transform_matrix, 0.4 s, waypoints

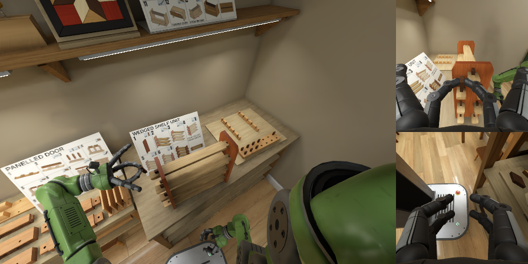R 183 -95 644, 0 71 -71, 100 0 0, 30, tips 18 -23 146, 18 23 146, -18 23 146, -18 -23 146. L 453 108 1146, 14 -98 -13, -99 -14 -1, 126, tips 18 102 130, 18 -101 130, -18 -10 146, -18 10 146. Base. Head -18 48. Camera 106 -25 1666, 64 -21 -74, -31 -95 0
right matrix: -0.001 1.000 -0.002 0.183 0.709 0.002 0.705 -0.095 0.705 -0.001 -0.709 0.644; gripper: 0.030; thumb: 0.018 -0.023 0.146; index: 0.018 0.023 0.146; middle: -0.018 0.023 0.146; ring: -0.018 -0.023 0.146
left matrix: 0.012 -0.991 0.137 0.453 -0.132 -0.137 -0.982 0.108 0.991 -0.007 -0.133 1.146; gripper: 0.126; thumb: 0.018 0.102 0.130; index: 0.018 -0.101 0.130; middle: -0.018 -0.010 0.146; ring: -0.018 0.010 0.146
base: 0.000 0.000 0.000
head: -0.315 0.836

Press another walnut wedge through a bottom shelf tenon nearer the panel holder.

right matrix: -0.001 1.000 -0.003 0.183 0.709 0.003 0.706 -0.094 0.706 -0.002 -0.709 0.644; thumb: 0.018 -0.024 0.146; index: 0.018 0.022 0.146; middle: -0.018 0.022 0.146; ring: -0.018 -0.024 0.146
left matrix: 0.022 -0.989 0.145 0.453 -0.135 -0.146 -0.980 0.109 0.991 0.002 -0.137 1.012; middle: -0.018 0.004 0.140; ring: -0.018 -0.002 0.141
